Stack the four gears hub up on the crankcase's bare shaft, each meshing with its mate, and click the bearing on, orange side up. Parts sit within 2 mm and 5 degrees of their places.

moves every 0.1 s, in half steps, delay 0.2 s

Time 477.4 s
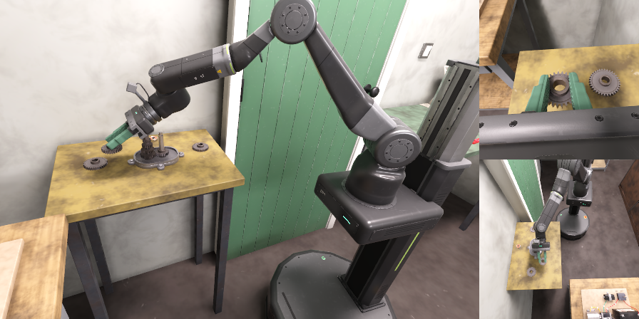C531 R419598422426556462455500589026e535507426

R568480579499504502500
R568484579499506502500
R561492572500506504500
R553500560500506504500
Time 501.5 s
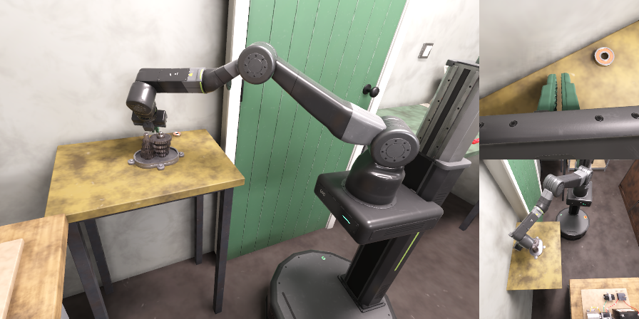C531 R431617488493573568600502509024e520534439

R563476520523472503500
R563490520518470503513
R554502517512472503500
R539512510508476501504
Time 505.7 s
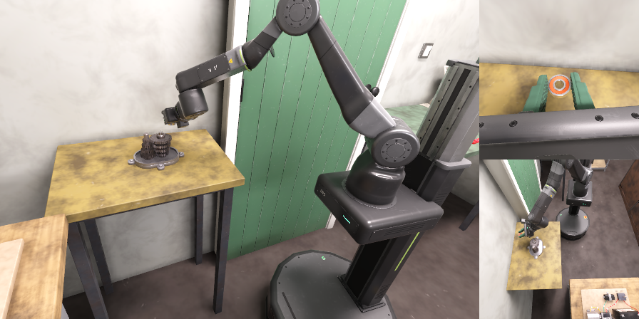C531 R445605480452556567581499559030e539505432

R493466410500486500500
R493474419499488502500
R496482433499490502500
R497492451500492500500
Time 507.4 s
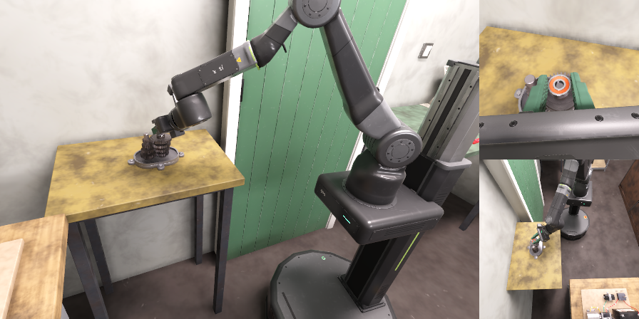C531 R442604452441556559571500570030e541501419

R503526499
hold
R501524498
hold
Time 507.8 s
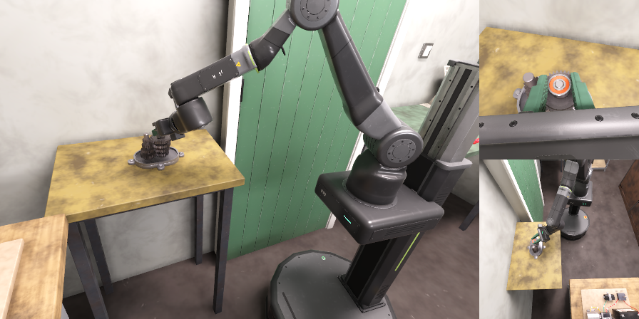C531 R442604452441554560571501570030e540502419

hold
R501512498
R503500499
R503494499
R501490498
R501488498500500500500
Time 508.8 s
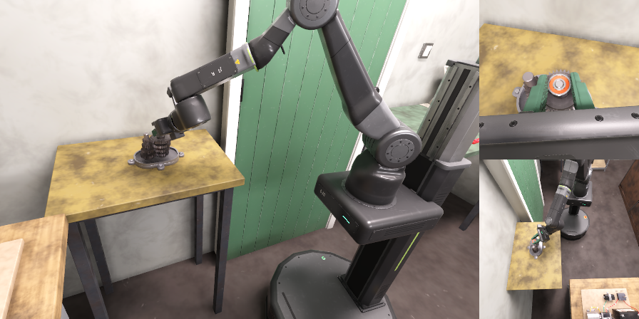C531 R442604452442556559571500570030e541501420

hold
hold
hold
hold
R506490496
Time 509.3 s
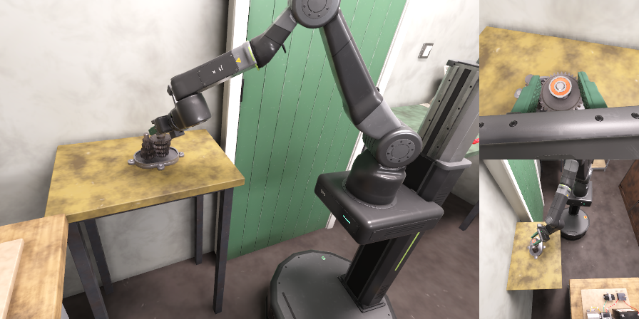C531 R442603452442556559571500570050e541501419

R513468490
R525450478500500500509
R536440466
R542438457500500500516
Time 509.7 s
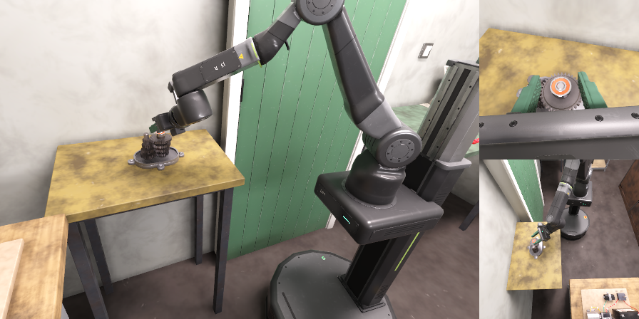C531 R445597450442556559571500570050e546497418

R543442455
R537450464500500500504
R529462473
R520478484
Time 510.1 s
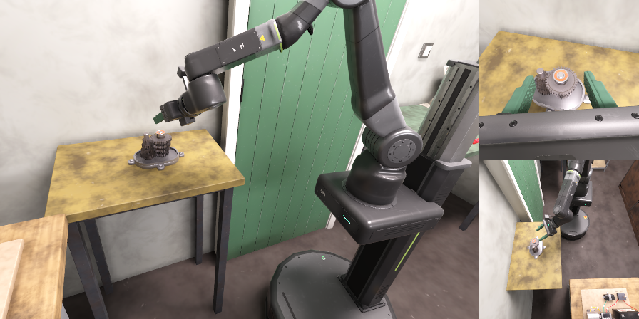C531 R453584441441556559571500570070e557488414

hold
hold
hold
hold
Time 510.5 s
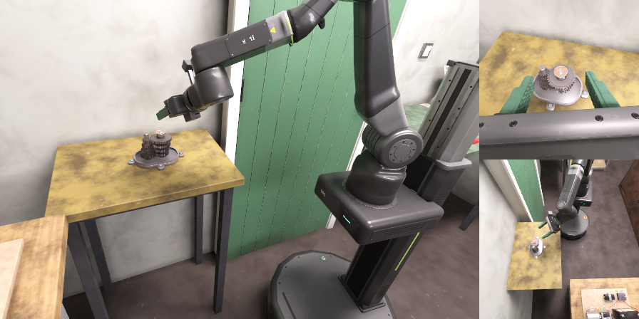C531 R455582439441556559571500570070e560486414

hold
hold
hold
hold
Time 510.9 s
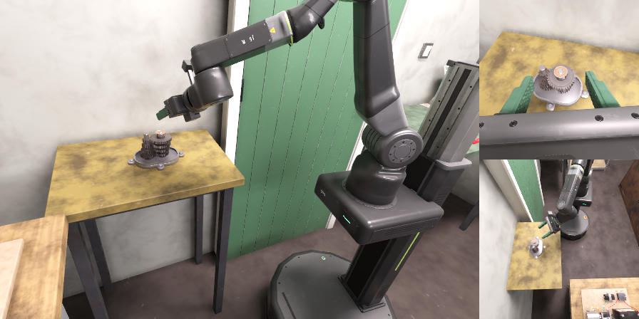C531 R455582439441556559571500570070e560486414

hold
hold
hold
hold
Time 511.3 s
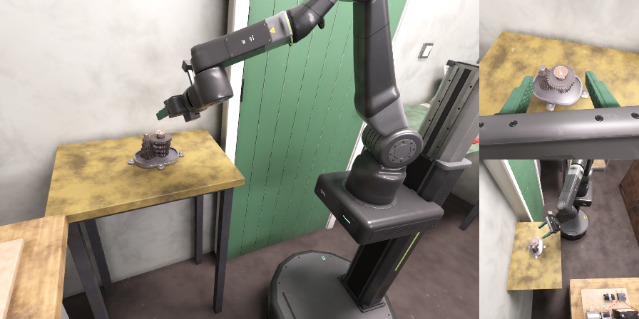C531 R455582439441556559571500570070e560486414

done
